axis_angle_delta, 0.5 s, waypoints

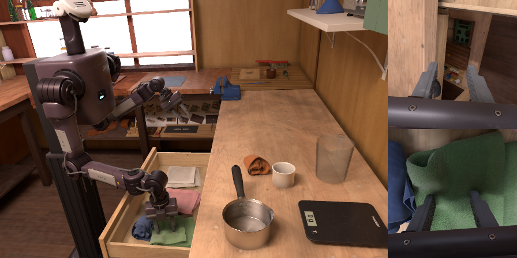R 418 -323 747, 4 1 -100, 98 20 4, 48. L 420 231 970, 58 0 -82, -82 1 -58, 40. Base. Camera 678 -1106 1514, -14 90 -42, 99 12 -7

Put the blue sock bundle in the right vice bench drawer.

right position: 0.1 0.0 -0.1; rotation: 0.93 -0.30 0.20 0.1; gripper: 4.8
left position: 0.0 0.0 0.0
base: 0.0 0.0 0.0
